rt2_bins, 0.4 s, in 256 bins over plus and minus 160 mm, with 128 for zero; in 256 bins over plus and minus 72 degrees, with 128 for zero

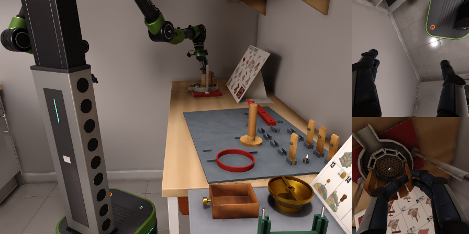R 677 -315 1016, 39 -4 -92, 89 26 36, 3, tips 0 -12 145, 12 9 147, -12 9 147. L 191 220 970, 30 0 -95, -95 0 -30, 126, tips 0 75 145, 12 -74 147, -12 -74 147. Base. Camera -847 -1007 1339, 80 48 -36, 50 -86 -4

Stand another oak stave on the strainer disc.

0 127 129 126 128 128 128 255 128 128 128 128 128 128 128 128 128 128 128 128 128 128 128 0 128 128 128 128 128 128 128 128 128 128 128 128
